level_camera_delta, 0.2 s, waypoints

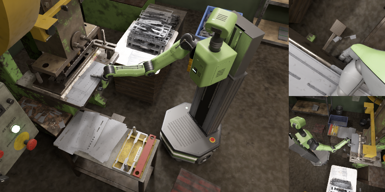R -332 1256 1085, -85 41 34, 37 91 -17, 87, tips 14 -12 122, 21 90 126, 4 90 125, -12 91 121. Base. Camera 1978, 1 79 61, 100 -1 0

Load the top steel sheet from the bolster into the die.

R511514494500499496485t502524502i500499500m500500500r500499500 B500500500
